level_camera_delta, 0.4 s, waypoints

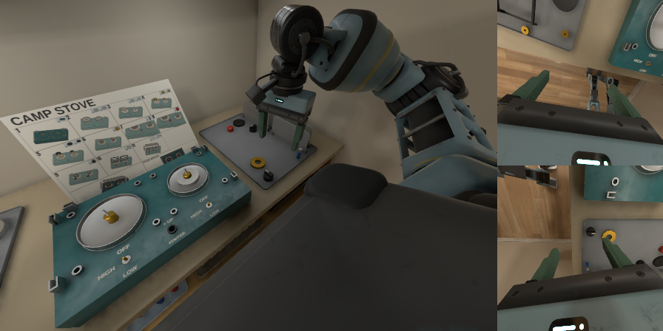R 75 253 339, 0 100 -1, -82 1 58, 80. L -429 231 -85, 0 100 0, 76 0 65, 110. Base. Head -41 46. Camera 474, 0 72 70, 100 0 0

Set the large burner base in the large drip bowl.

R500500500500500500500 L500500500500500500500 B514559380
